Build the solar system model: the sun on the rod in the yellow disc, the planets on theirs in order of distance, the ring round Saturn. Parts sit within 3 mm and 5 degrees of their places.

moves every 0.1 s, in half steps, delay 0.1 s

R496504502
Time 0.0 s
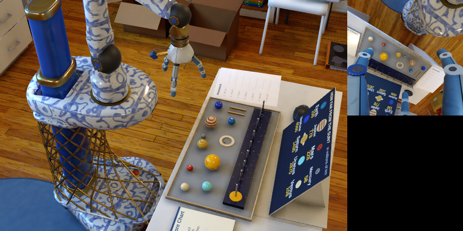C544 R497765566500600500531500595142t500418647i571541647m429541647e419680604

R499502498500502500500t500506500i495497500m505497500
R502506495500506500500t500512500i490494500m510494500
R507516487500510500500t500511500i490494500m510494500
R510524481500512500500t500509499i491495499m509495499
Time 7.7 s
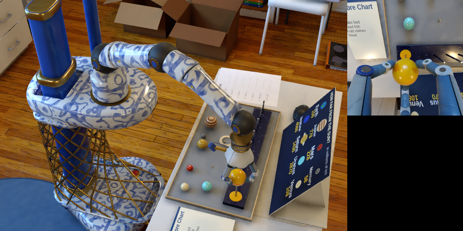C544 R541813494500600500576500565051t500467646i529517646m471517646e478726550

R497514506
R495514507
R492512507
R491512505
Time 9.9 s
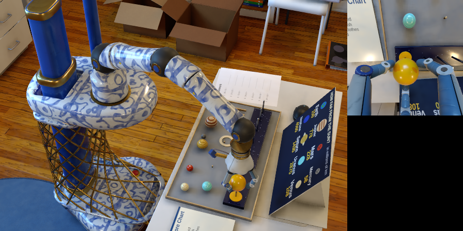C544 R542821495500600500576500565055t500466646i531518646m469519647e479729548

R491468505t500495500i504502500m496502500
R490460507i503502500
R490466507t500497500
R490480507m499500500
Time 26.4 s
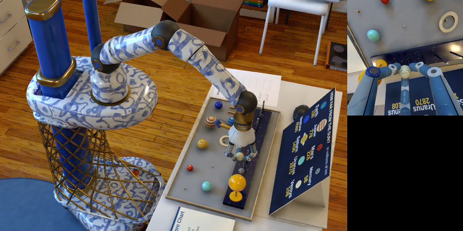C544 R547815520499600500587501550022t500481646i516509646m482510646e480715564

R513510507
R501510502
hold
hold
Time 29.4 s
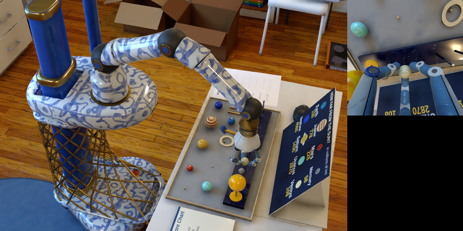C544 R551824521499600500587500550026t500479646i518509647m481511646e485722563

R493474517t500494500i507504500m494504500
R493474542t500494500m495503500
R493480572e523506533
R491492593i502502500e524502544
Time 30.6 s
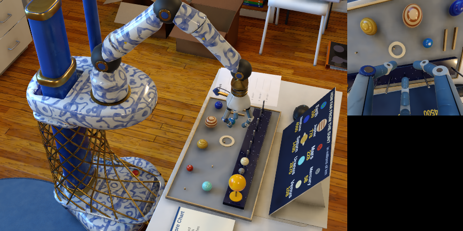C544 R548822573500600500586500550041t500471647i525514647m475514647e481704592

R493534579
R494542556
R495540532
R496530514
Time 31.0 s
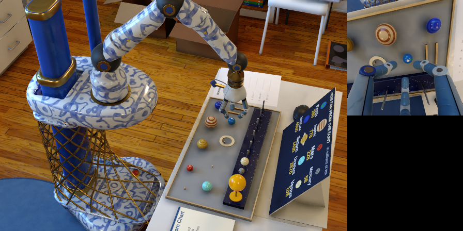C544 R547828587500600500586500550041t500471647i525514647m475514647e484706597

R496520505
hold
hold
hold
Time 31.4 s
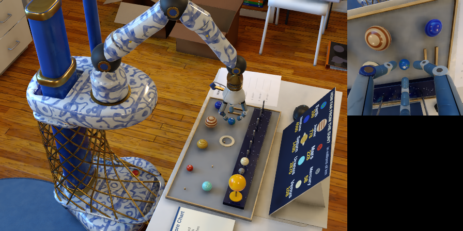C544 R547833589500600500586500550041t500471647i525514647m475514647e486708597

R497508499
R496518497
R496528497
R496532500
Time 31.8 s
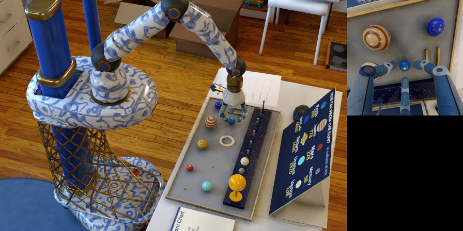C544 R547836588500600500586500550041t500471647i525514647m475514647e487710597

R498526501
R498518501
hold
hold
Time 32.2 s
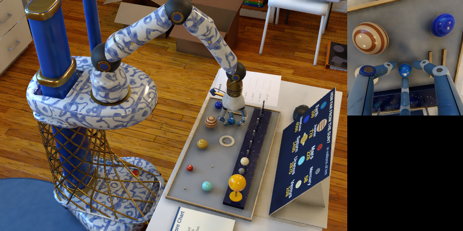C544 R547840588500600500586500551041t500471647i525514647m475514647e489712597

R496502500
hold
R496500502t500503500i497498500m503498500
Rt500505500i495497500m505497500
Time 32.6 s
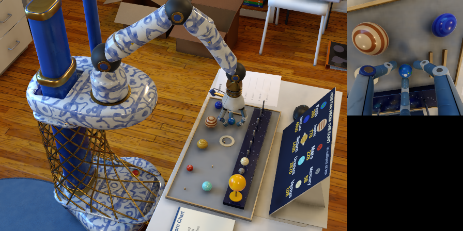C544 R547840588500600500586500551040t500472647i524514647m476514647e489712597

Rt500505500m505497500
Rt500505500i495497500m505497500
Rt500505500i495497500m505497500
Rt500505500i495497500m505497500
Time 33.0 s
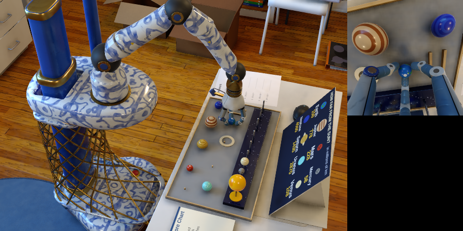C544 R547840589500600500586500551028t500478647i519511647m481511647e489712597

Rt500503499i496497498m505497498
Rt500508496i489493494m512493494
Rt500514493i482490489m518489489
Rt500515493i481490489m519489489
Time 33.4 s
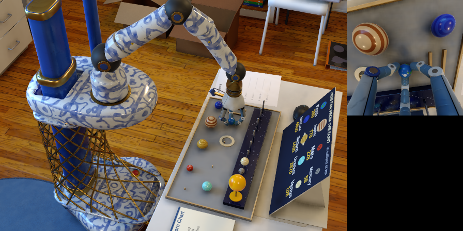C544 R547840589500600500586500551024t500479646i518510646m483510647e489712597

hold
R496488500
R496474497
R499458482
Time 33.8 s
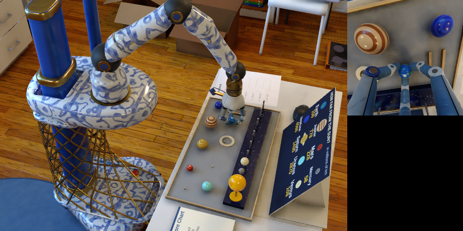C544 R547838588500600500586500551024t500480646i517510646m483510647e489712597

R502448462
R508446434
R511452412
R512460400
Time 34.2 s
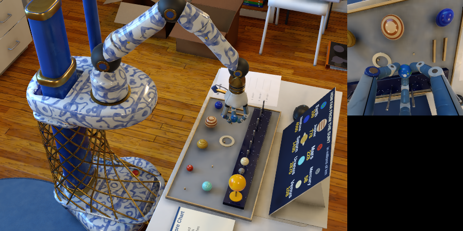C544 R549826575500600500586500550024t500480646i517510646m483510647e484707590

R511466399
R511468399
R513468398
R511472403
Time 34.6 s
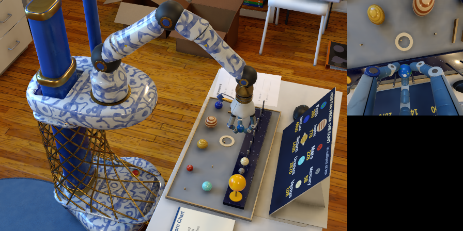C544 R552819553500600500586500551024t500480646i517510646m483510647e483709579

R510476408
R508482423
R504492441
R501504463
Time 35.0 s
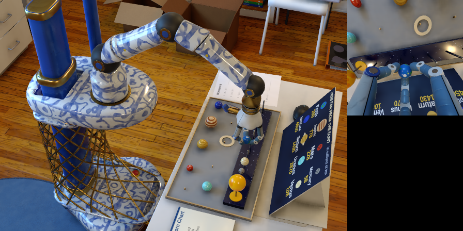C544 R555815537500600500586500551024t500480646i517510646m483510647e483713573

R499510482
R497510495
hold
hold
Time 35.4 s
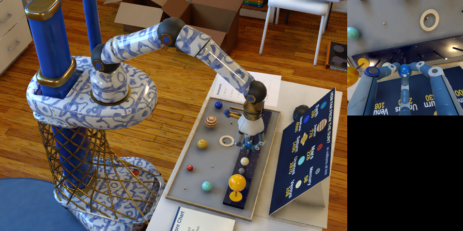C544 R555817533500600500586500551024t500480646i517510646m483510647e485716570

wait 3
R496500502
hold
R496500502
hold
hold
R496502502
R498506501
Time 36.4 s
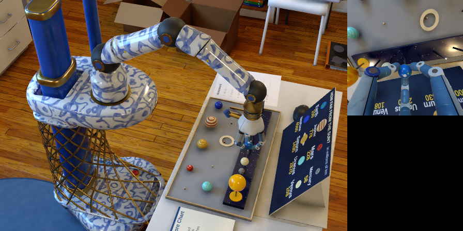C544 R555817533500600500586500551024t500480646i517510646m483510647e485716570

R498510501
R496512502
R495512503
R495512503
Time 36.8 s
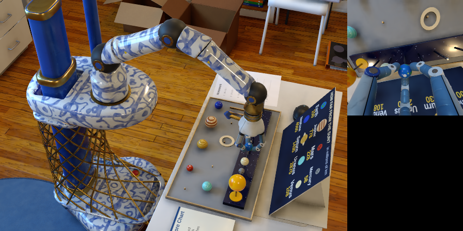C544 R556819533500600500586500551024t500480646i517510646m483510647e485717569

R496512502
R496512500
R496512502
R496510502
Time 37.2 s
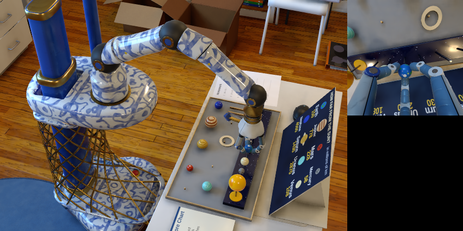C544 R556821533500600500586500551024t500480646i517510646m483510647e486718569

R496510502
R496512502e532554496
R496512502
R496512502
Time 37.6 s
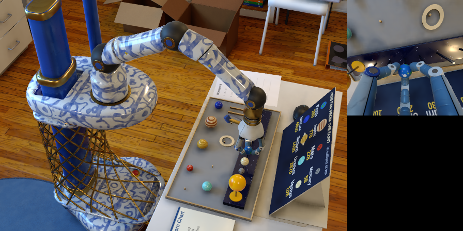C544 R556824533500600500586500551024t500479646i517510646m483510647e487719570

R496508502
R496504502
hold
Rt500515493i483491491m517489490
hold
Rt500508497i491495496m509494496
R496502502t500499500i499500500m501500500
R496500502i501500500m499501500
Rt500499500i501501500m499501500
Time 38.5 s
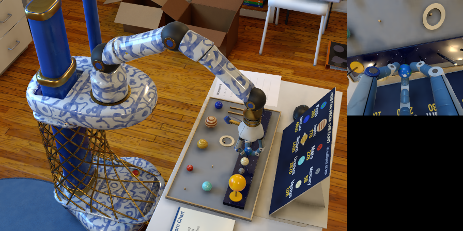C544 R556824533500600500586500551027t500478647i519510647m482510647e487720570

R496492500t500499500i501501500m499501500
R494482501t500498500i502501500m498501500
R483470502t500495500i504502500m496503500
R463464499t500496500i503502500
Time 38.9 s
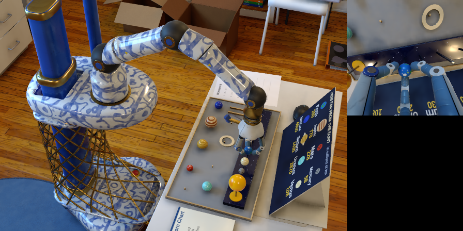C544 R555822533500600500586500551031t500476647i520511647m480511647e487719570

R439472497t500499500
R414494492i501501500
R399512491
R395520491
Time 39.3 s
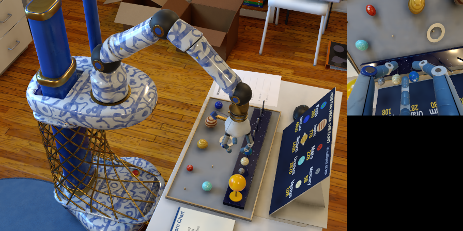C544 R538819532500600500586500550037t500474647i523513647m477513647e476706570

R394526494
R394528494
R398530492
R407532491
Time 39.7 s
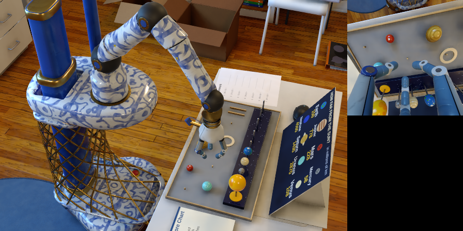C544 R516824530500600500586500550037t500474647i523513647m477513647e467700568

R422536495
R441538496
R462534498500500500500
R481528499
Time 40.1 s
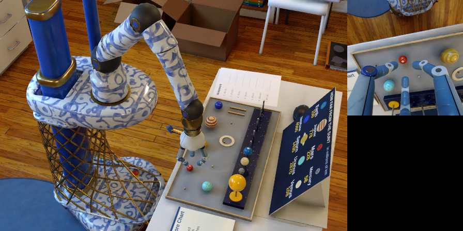C544 R503832529500600500586500550037t500474647i523513647m477513647e464700564

R492518502
hold
hold
R497502499
R497502499
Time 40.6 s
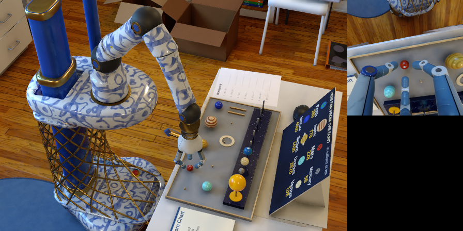C544 R503834529500600500586500550037t500474647i523513647m477513647e465702563

R497504499
R496510500
R496520500
R496528500
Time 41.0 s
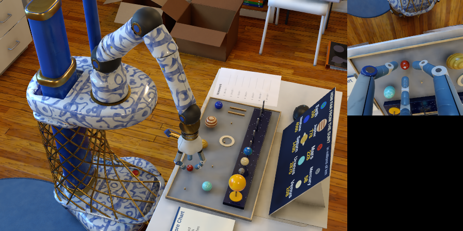C544 R503836529500600500586500550037t500474647i523513647m477513647e465703562

R497528499
R498522501
R496512502
hold
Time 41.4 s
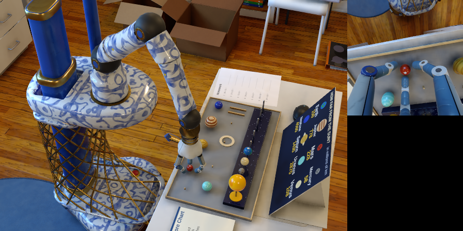C544 R503840529500600500586500551037t500474647i523513647m477513647e467705560

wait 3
R496502500
hold
hold
R497500499
hold
hold
Rt500505500i495498500m505497500
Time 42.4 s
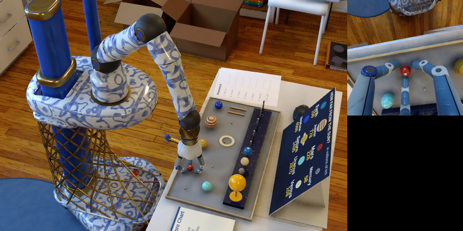C544 R502841529500600500586500551037t500474647i523513647m477513647e467706560

hold
Rt500505500i495497500m505497500
Rt500505500i495497500m505497500
Rt500505500i496497500m505497500
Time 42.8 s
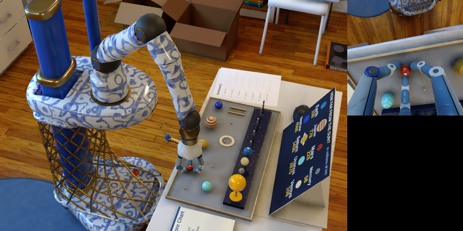C544 R502841529500600500586500551024t500480647i518510647m483510647e467706560

Rt500505500i495497500m505497500
Rt500501499i498499499m502498499
R498502501t500507497i491495495m509494495
Rt500512493i484491490m516491490
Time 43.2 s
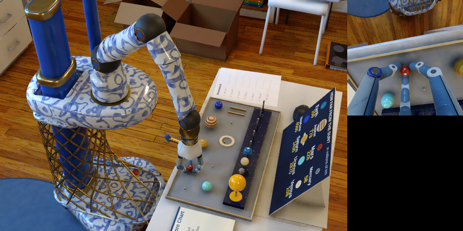C544 R503841529500600500586500551020t500482647i516509647m485509647e467706560

Rt500516492i480489488m520489488
R496494500i481489489
R496484502m518489489
R506474503t500514493
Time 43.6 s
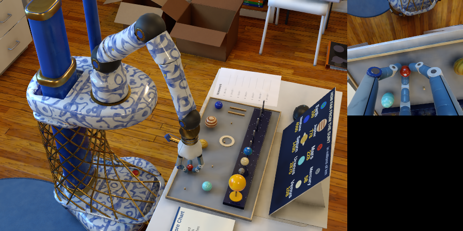C544 R502840529500600500586500550018t500483646i515509646m486508646e467705560

R523464508500502500500
R544456515
R566456521500502500500
R580458525500502500500
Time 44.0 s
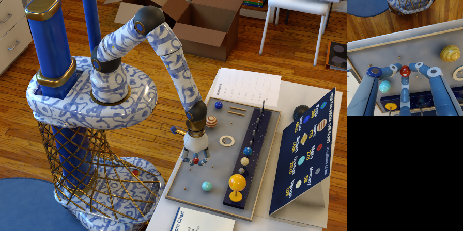C544 R512830531500600500587500549018t500483646i515509646m486508646e468702566

R585462527502504499500
R587462526502504499500e561542519
R587464526500504500500
R586464529500504500500
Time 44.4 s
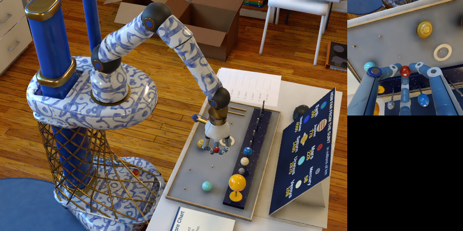C544 R529823536500600500588500547018t500483646i515509646m486508646e473703571

R585464527499504498500
R581468524499504498500
R577474524500504500500
R566486521502504499500
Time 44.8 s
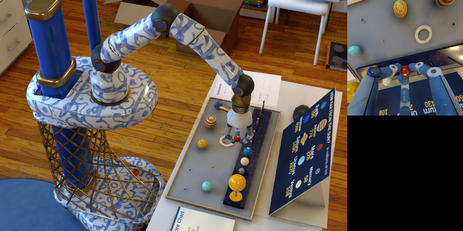C544 R551815542499600500590501544018t500483646i515509646m486508646e482709577

R552502517
R533514511499502498500
R512518505
R499514503
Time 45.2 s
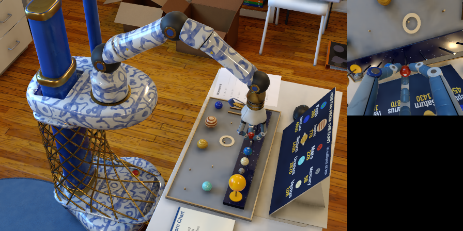C544 R559816544499600500590501543018t500483646i515509646m486508646e487715577

hold
hold
R496500500
hold
R496504500
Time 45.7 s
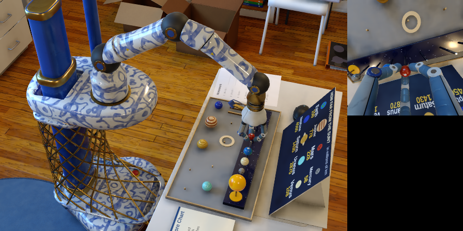C544 R559818544500600500590500543018t500483646i515509646m486508646e487716577

R498508501
R498510501
R496510502
R496510500
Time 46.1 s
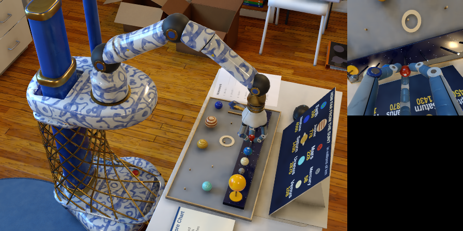C544 R560819544500600500590500543018t500483646i515509646m486508646e488716577

R496512500
R496512500
R496512502
R496514500
